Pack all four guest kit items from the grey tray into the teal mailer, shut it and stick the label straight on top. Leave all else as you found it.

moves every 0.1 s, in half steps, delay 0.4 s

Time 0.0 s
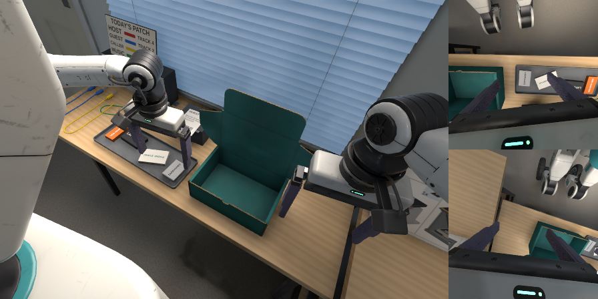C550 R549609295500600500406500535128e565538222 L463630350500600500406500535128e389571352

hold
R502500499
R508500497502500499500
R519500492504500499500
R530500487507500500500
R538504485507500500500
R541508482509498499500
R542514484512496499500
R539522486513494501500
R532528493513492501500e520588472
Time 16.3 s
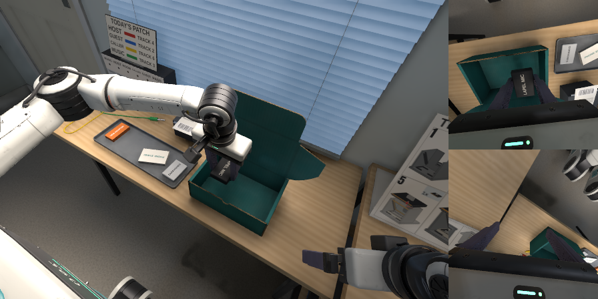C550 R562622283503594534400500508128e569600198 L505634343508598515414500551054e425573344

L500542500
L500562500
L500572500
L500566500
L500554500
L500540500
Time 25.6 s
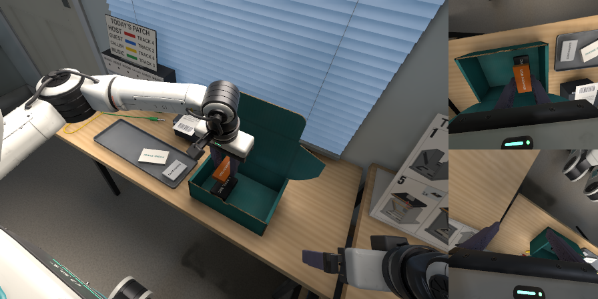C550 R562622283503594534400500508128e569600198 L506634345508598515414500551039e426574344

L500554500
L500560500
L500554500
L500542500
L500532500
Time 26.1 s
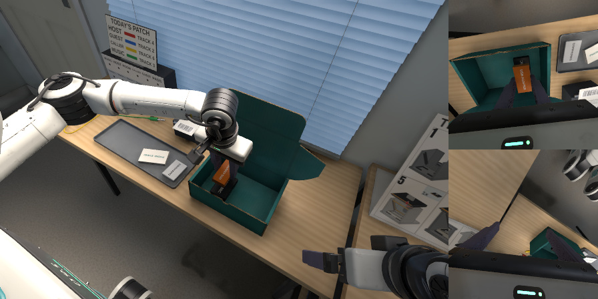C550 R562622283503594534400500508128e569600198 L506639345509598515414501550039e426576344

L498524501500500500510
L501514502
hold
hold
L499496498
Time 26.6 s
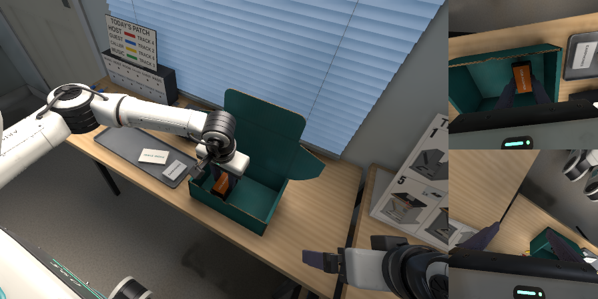C550 R562622283503594534400500508128e569600198 L506652345509598515414500550039e426583344

L499476498
L498450501500498500530
L493426503500486500500
L484414504500468500500
L467428510501450497500
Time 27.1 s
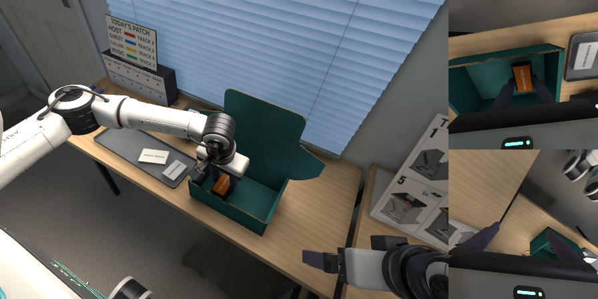C550 R562622283503594534400500508128e569600198 L506653345509598515414500551049e426584344

L449452519503438497500
L435474526503432497500
L428490529503430497500
L424504530503430497500
L424512530504430499500
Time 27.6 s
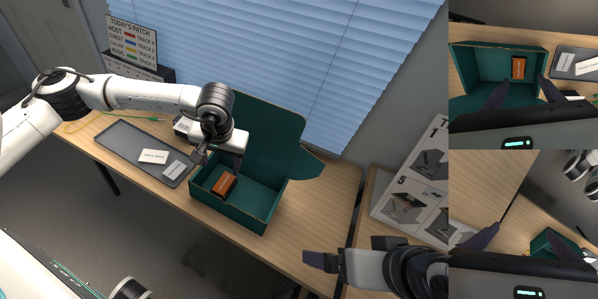C550 R562622283503594534400500508128e569600198 L502634346507598518404501529079e424574345

L427526527504430500500
L430542524503430503500
L436556517505434509500e485520506
L443560513507440514500e504510500
L462554506506456515500e516498496
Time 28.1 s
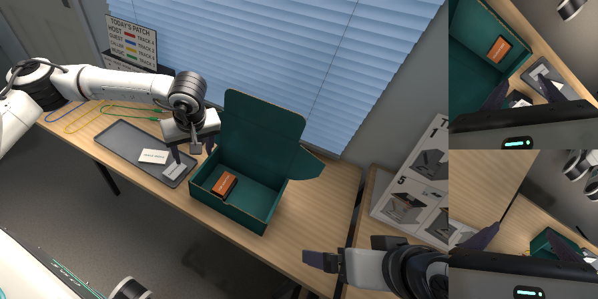C550 R562622283503594534400500508128e569600198 L483632354497597522407505464079e411572349

L479540501502476512500e519498495
L492520501503490507500e514504497
L498506501
hold
L500500500
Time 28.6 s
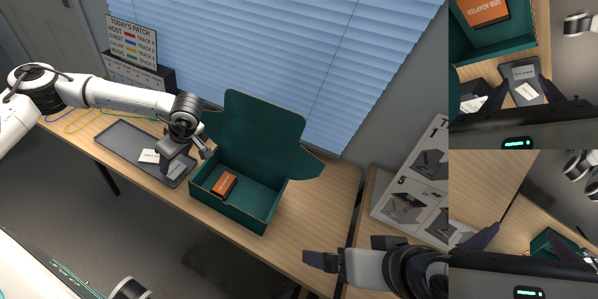C550 R562622283503594534400500508128e569600198 L466647358474595519442501418079e408576350

L500502500
L502516499
L502530499
L502534499
L502530499500500500497
L500518500
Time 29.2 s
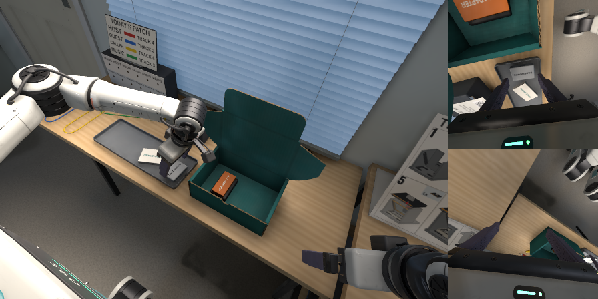C550 R562622283503594534400500508128e569599198 L465649358472594519444500417079e410576350

L500506500
hold
hold
hold
hold
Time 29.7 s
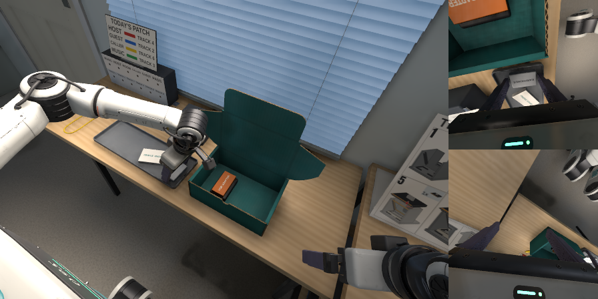C550 R562622283503594534400500508128e569599198 L466656358471594519444500417079e411580350

hold
L500500500500500500497
hold
L500500500500500500497
hold
L500500500500500500497
hold
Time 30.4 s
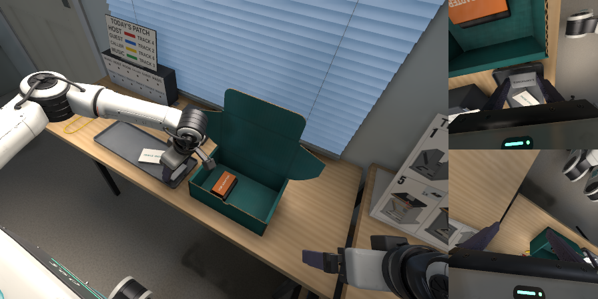C550 R562622283503594534400500508128e569599198 L466656358472594519444500417073e411580350

L500496500500500500497
L500478500
L502454499500502500500
L514430497500514500500
L529414491500528500500e514444491
L546414485500544500500e522430483
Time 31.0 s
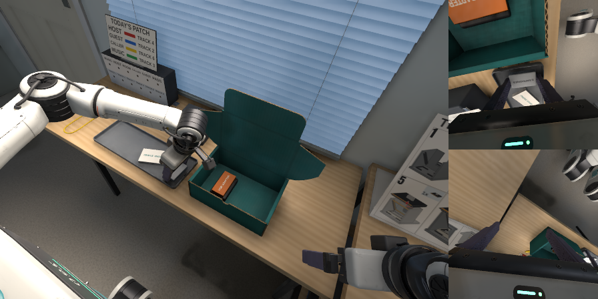C550 R562622283503594534400500508128e569599198 L466656358472594519444500417069e411580350

L563426479500558500500e531444480
L578450473500564500500e537468480
L588474467500566500500
L595492463500568500500
L596502460500568500500
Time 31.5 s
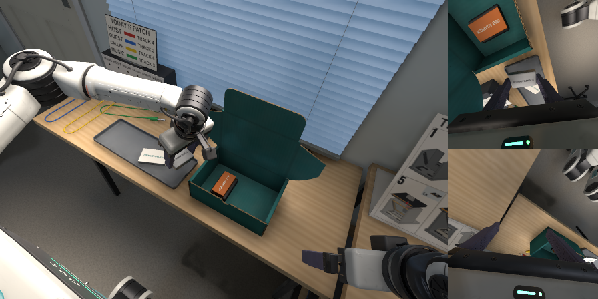C550 R562622283503594534400500508128e569599198 L472637356477594525428501430069e413568348

L598508459500568500500
L599510457500568500500
L597510457500566500500
L590510460500562500500
L571508467500548500500
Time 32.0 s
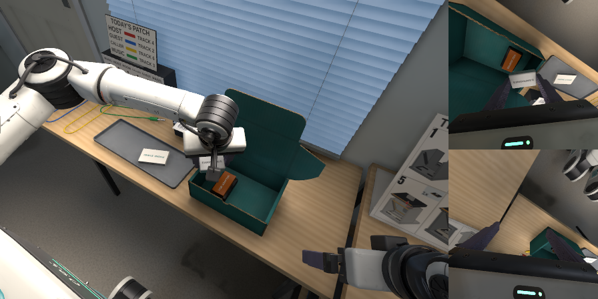C550 R562622283503594534400500508128e569600198 L499631346498594534400500493069e426564342

L549506477499534498500
L524502489499518498500
hold
L500500500
hold
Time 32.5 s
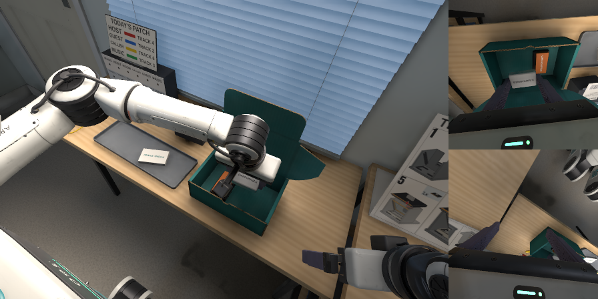C550 R562622283503594534400500508128e569600198 L522633336515594530411499546069e439567334

L500504500
L500520500
L500542500
L500560500
L500570500
L500566500
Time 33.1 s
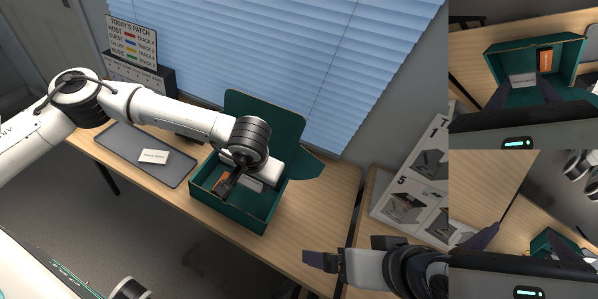C550 R562622283503594534400500508128e569600198 L524634335517594529414500550069e440568334

L500554500
L500540500
L500530500500500500510
L500516500
L500504500
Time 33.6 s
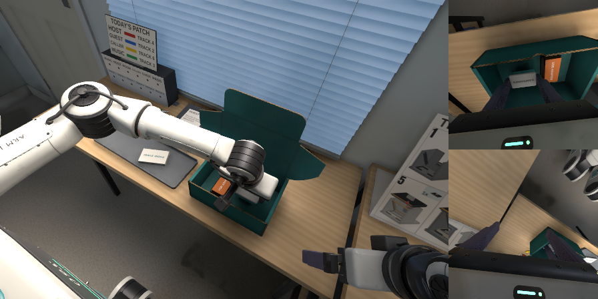C550 R562622283503594534400500508128e569600198 L524649335517594529414500550069e441576334

hold
hold
hold
L500496500
L500478500
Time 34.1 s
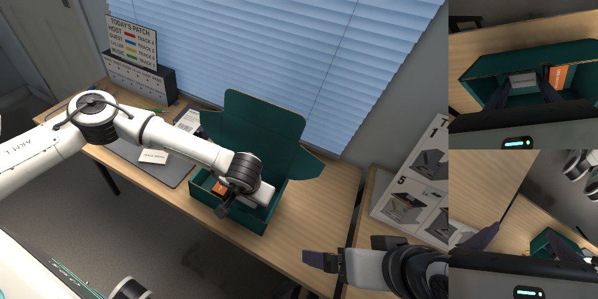C550 R562622283503594534400500508128e569600198 L524656335517594529414500550073e441579334

L498456501500498500500
L486434507496490501500
L469426514493476505497
L444434523488460507500
L425450528483446506500
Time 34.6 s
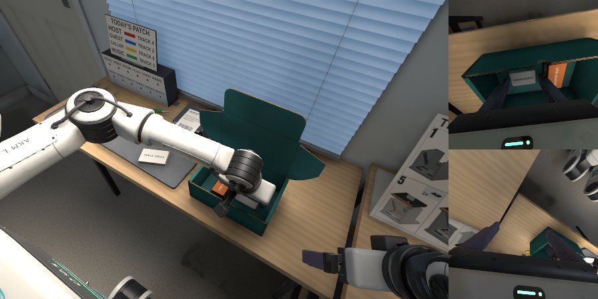C550 R562622283503594534400500508128e569600198 L524653335517594529414500550079e441578334

L418462531479438506497
L416470531478436504500
L413478535478438499497
L411488535480440497500
L411498535479440495497
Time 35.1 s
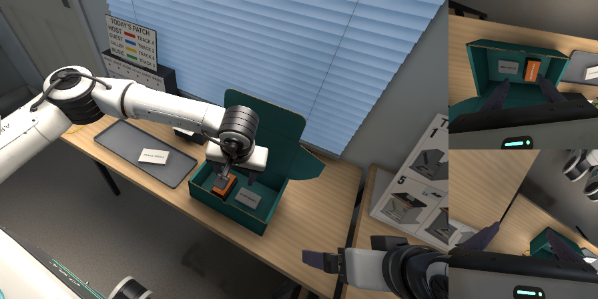C550 R562622283503594534400500508128e569600198 L510636340504597522402500517073e435569338

L411504537480440492500
L415508540481440490500
L417514541481440490500
L420518543482440487500
L420520543486440484500
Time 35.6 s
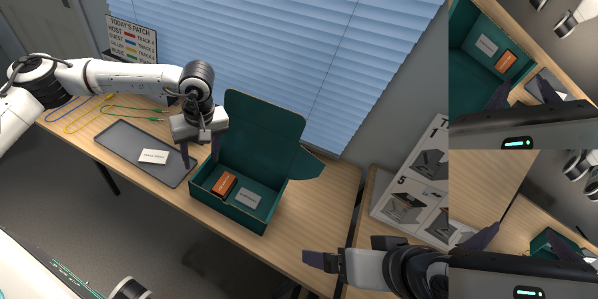C550 R562622283503594534400500508128e569600198 L486632350500600502409501459067e414569348

L422522544487438481500
L426528542489440481500
L434538541491444482500e397520470
L443544536494450485500
L462544525498468490500
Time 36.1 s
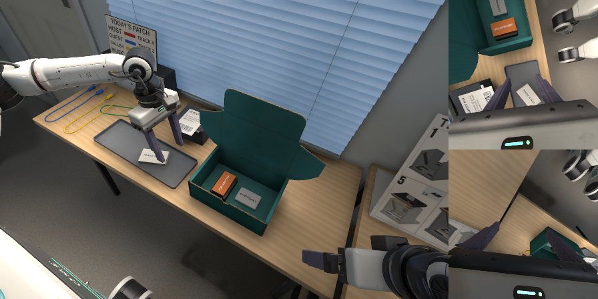C550 R562622283503594534400500508128e569600198 L465636360514599491442501419067e382576352

L481538511500486494500
L495522504
L498508501500498500500
hold
L500500500
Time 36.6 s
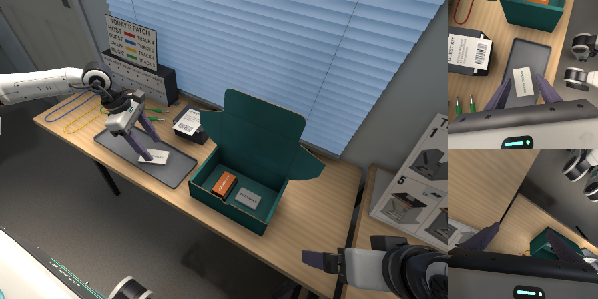C550 R562622283503594534400500508128e569600198 L448647371534594496487500401067e357582345

L500502500
L501514502
L501528504
L501534502
L500532500500500500497
L500518500
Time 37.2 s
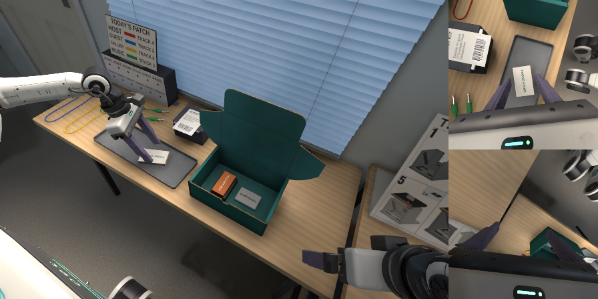C550 R562622283503594534400500508128e569600198 L448649371534594496489500401067e356584344

hold
L500500500500500500497
hold
L500500500500500500497
hold
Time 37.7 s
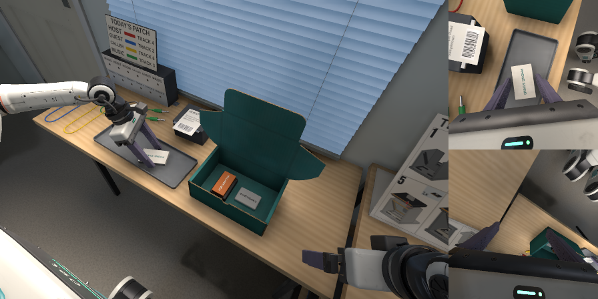C550 R562622283503594534400500508128e569600198 L448656371534594496489500401067e356586344

L500500500500500500497
hold
L500500500500500500497
hold
hold
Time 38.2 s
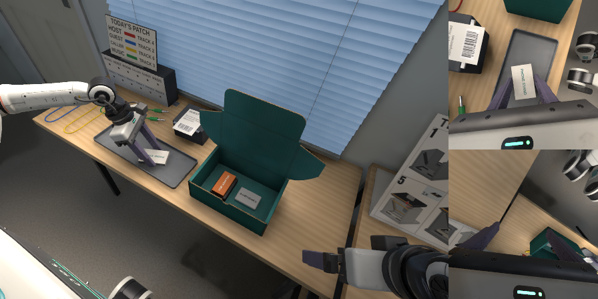C550 R562622283503594534400500508128e569600198 L448657371534594496489500401058e356586344

L501496502
L500476500
L504454499
L520438490500490500500
L542430482500480500500
L564438470500472500500
L576452463499466498500e550472520
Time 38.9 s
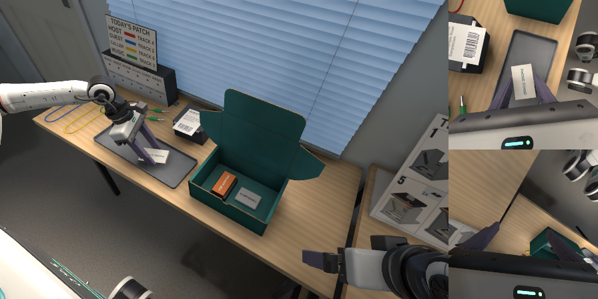C550 R562622283503594534400500508128e569600198 L448654371534594496489500401054e356586344

L584460462499462498500
L584464462499460498500
L585468460501460497500
L587474459501462497500
L589484458499462498500
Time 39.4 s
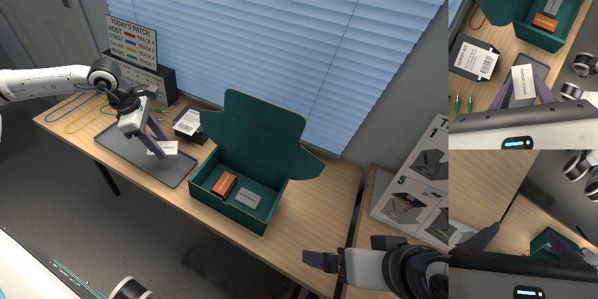C550 R562622283503594534400500508128e569600198 L461638365535594503509500400054e364579347

L587494459500460500500
L587500457500460500500e615476489
L587502457500462500500
L587506457500464500500
L587508457500464500500
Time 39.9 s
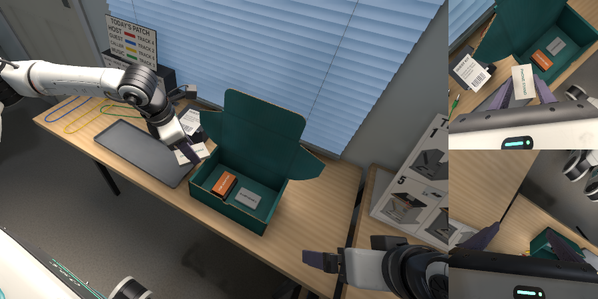C550 R562622283503594534400500508128e569600198 L485631354532593516545500410054e389573352

L585508458500464500500
L578508458499468498500
L560508467499474498500
L541506478500482500500
L522502490
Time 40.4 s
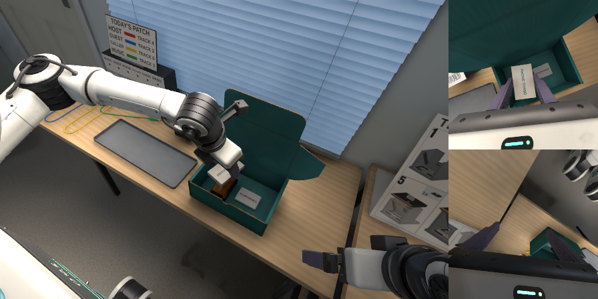C550 R562622283503594534400500508128e569600198 L509632342523594526574500432054e421569345

hold
L500500500501500497500
hold
hold
L501516502
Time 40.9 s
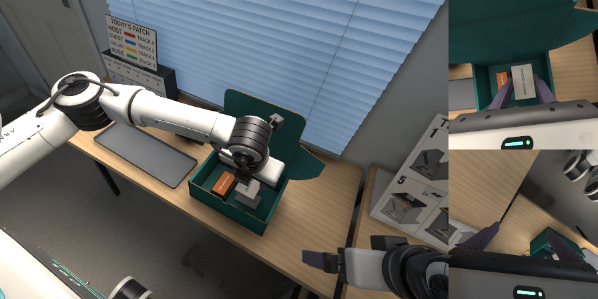C550 R562622283503594534400500508128e569600198 L524633335516594529586501449054e440569334

L501536502
L500554500
L499560498
L499554498
L500542500
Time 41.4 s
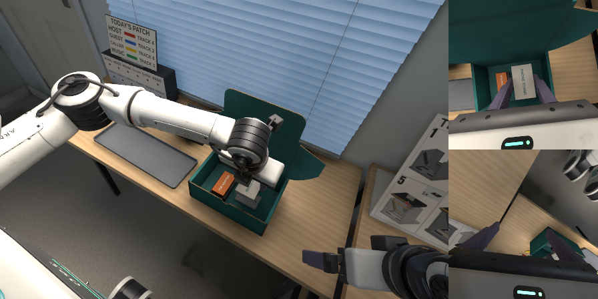C550 R562622283503594534400500508128e569600198 L524635335518594530586500450054e440570334

L500532500
L500526500498500501510
L500514500
L500504500
hold
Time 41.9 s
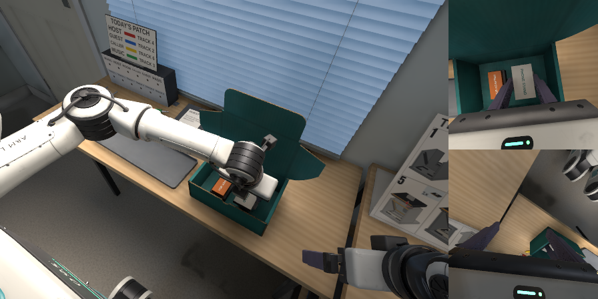C550 R562622283503594534400500508128e569600198 L524649335517594530586500449054e440577335

hold
hold
L500496500
L500482500
L500466500
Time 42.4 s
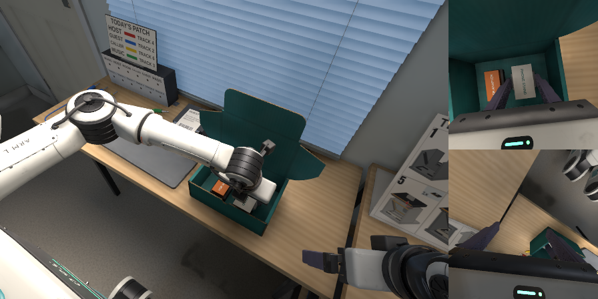C550 R562622283503594534400500508128e569600198 L524653335517594529586500449064e441579335

L500446500
L500432500
L500426500
L500432500
L500448500
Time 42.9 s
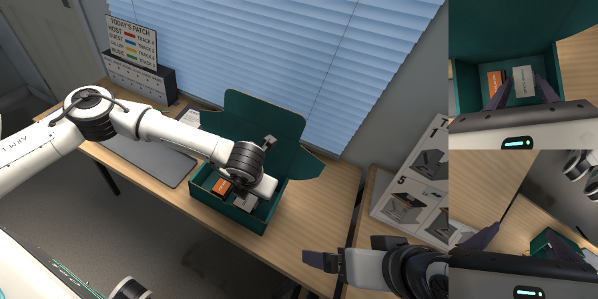C550 R562622283503594534400500508128e569600198 L524647335517594529586500450064e440577335

L500464500
L500482500
L500494500
hold
hold
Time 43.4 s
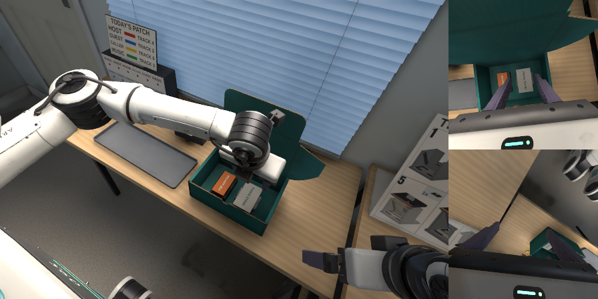C550 R562622283503594534400500508128e569600198 L524630335517594529586500449064e440568334

hold
R500492500e500492500 L500494500e500490500
R500480500e500480500 L500482500e500476500
R500468500e500466500 L500468500e500466500
R500458500e501460502 L500458500e500460500
R500448500e502456506 L500448500e499454498
R500452500e502460506 L500452500e499456498
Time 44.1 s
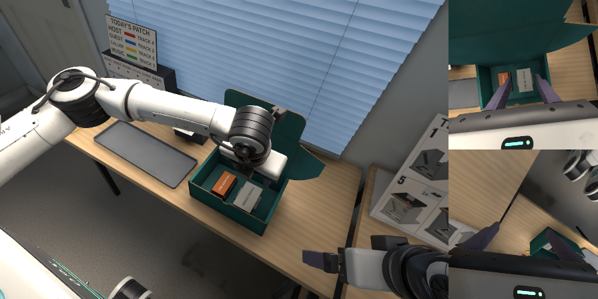C550 R562621283503594534400500508128e569599198 L524628335517594529586500449064e440566334

R500464500e501466502 L500462500e500464500
R500468500e500466500 L500468500e500466500
R500468500e500466500 L500468500e500466500
R500466500e500466500 L500466500e500466500
R500468500e499466498 L500466500e501468502
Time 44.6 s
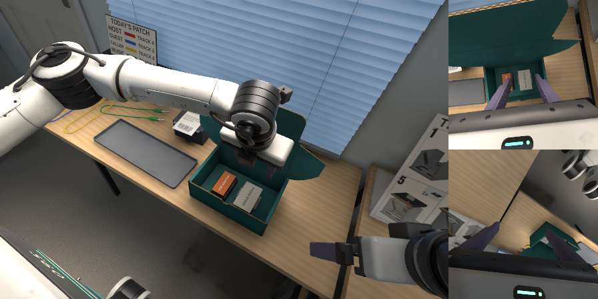C550 R562610283503594534400500508128e570589199 L524617335517594529586500449064e440555333

R500462500e500462500 L500462500e500464500
R500464500e500464500 L500464500e500464500
R500464500e500466500 L500464500e500464500
R500464500e500464500 L500466500e500464500
R500466500e499464498 L500466500e500464500
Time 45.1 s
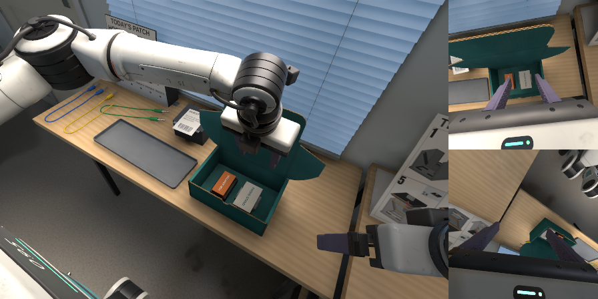C550 R562601283503594534400500508128e570579199 L524607335517594529586500449064e440546333

R500468500e499464496 L500468500e500466500
R500474500e497464493 L500474500e501468502
R500488500e497478493 L500488500
hold
hold
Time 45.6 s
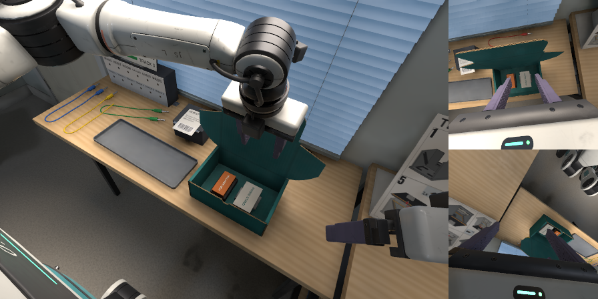C550 R562590283503594534400500508128e570569199 L524596335517594529586500449064e439535333

hold
hold
R497500516498490501460e505500519 L485496510500514500460
R496502536496480501460e509498541 L470494522496530501460
R493502556494470500460e510500567 L454494536495544504460
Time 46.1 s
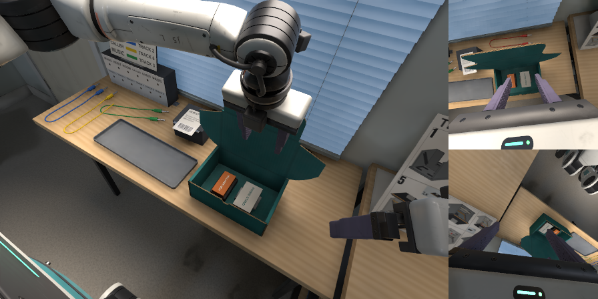C550 R562587283503594534400500508128e569564198 L524593335517594529586500449064e440531334

R491504567493460498500e508494580 L443494542494554507500
R489504574493454498500e506486585 L438492545494560507500
R489504579493452498460e502478587 L438492546494564507466
R489506581494452496460e498468586 L441494548495566508500
R492506582494454496460e493460584 L446496550495566510500
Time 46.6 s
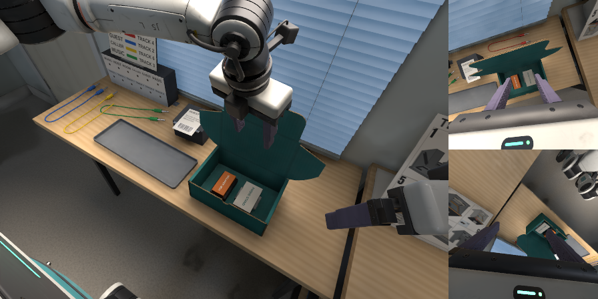C550 R561587290498595531400499494128e571564207 L518592339522595524574500433064e430532340

R493506579494454496460e484466589 L451496552498564511500
R491508580495452493500e476472590 L456498555500564511500
R491512580495452493460e469470588 L468502557501566508500
R493516579495454493466e461472589 L481506558501566508500
R494524570498460494500 L496516557503562507500
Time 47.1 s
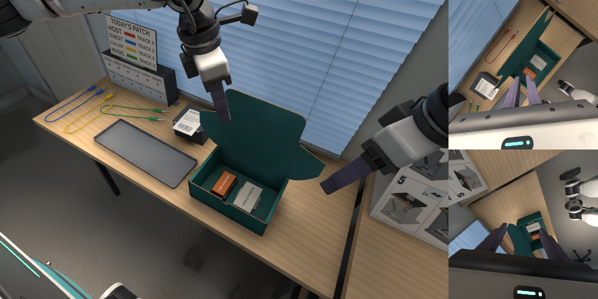C550 R559589311488597519413499451088e571557231 L501590352524597505523499403016e411535349

R494530558498466494500 L506524551505556507500
R495532538500480496500 L508532533504538505500
R497530520501492497500 L508534516503518501500
R498518507 L505522507503508501500
R499506503
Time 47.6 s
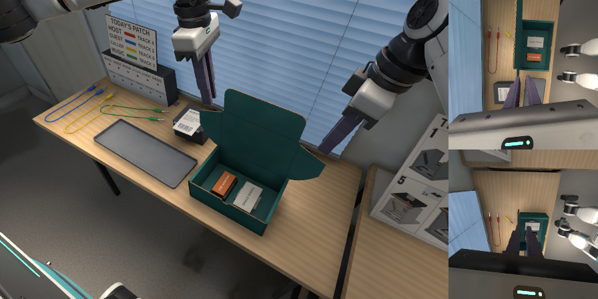C550 R556593332486599508442498418015e561550256 L494592368515599493463499407016e414537348

L500500500
hold
L500502500
R496512500498498494500 L503512497506500504500
R491524499497498486496 L506524493510500509496
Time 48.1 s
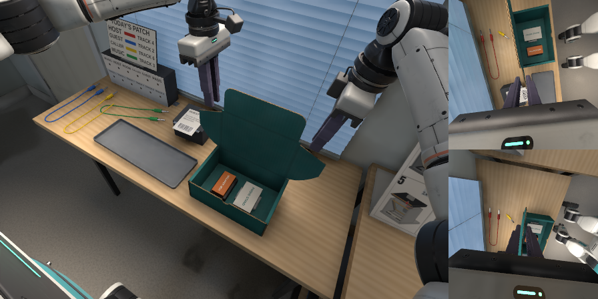C550 R556598338488599506451499413015e557551262 L495598373511599492446499416016e421540346

R491538499 L506538493
R496548501499500496500 L503546497503502503500
R497544503 L502544499
R496532501500500500497 L504532499500500500497
R498516501 L501518497
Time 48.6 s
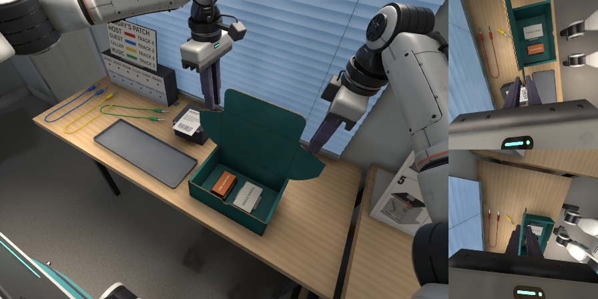C550 R555601338493600505451501413015e557552262 L496601372508600496446501416016e422540346

R500506500500500500497 L500504500500500500497
hold
R500500500500502500500 L498498501500498500500
R499500498500512500500 L497498499500486500500
R498500494500524500500 L497498497500474500500
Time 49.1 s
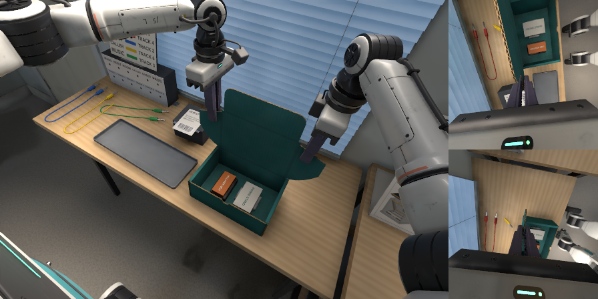C550 R554611338494600504451501413007e557557261 L497611372506600497445501416007e423545346

R495500491500538500500 L497500493502462499500
R495500491500548500500 L497500491500450500500
R493500492500554500500e508500488 L496500489499446498500
R491500493500556500500 L498500488499444498500
R491500493500556500500 L500500487500444500500
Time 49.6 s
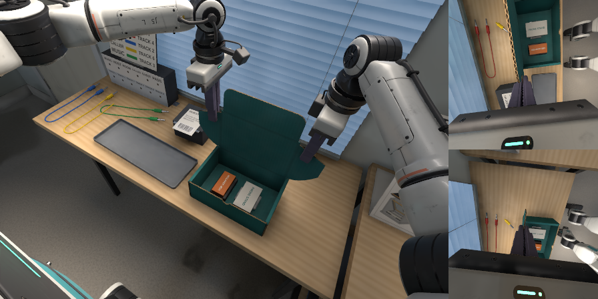C550 R553611338494600505446501416002e557557261 L497611371506600497452501412002e422545346

R490500495498556501500 L500500487500444500500
R488500496498556501500 L501500487497444499500
R488500496498556501500 L502500489497442499500
R489500498499556503500 L504500488500442500500
R489500498501556502500 L507500489500444500500
